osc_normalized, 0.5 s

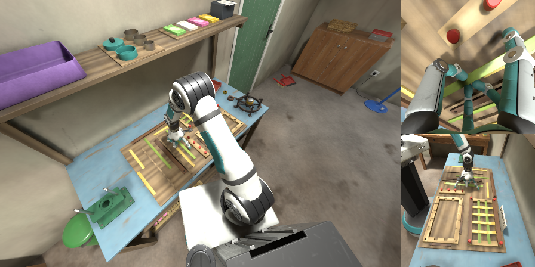R 561 181 43, 0 0 -100, -48 88 0, 16, tips 0 -16 132, 94 -30 143, 10 14 131, -9 13 132, -97 -32 142. Base. Camera 13 169 881, 56 -16 -81, -27 -96 0

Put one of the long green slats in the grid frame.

[0.029, -0.416, 0.209, -0.002, 0.000, -0.453, 0.85, 0.000, 0.000, 0.000, 0.000, 0.000, 0.000, 0.000, 0.000, 0.000, 0.000, 0.000, 0.000, 0.000, 0.000, 0.000, 0.000, 0.000, 0.000]
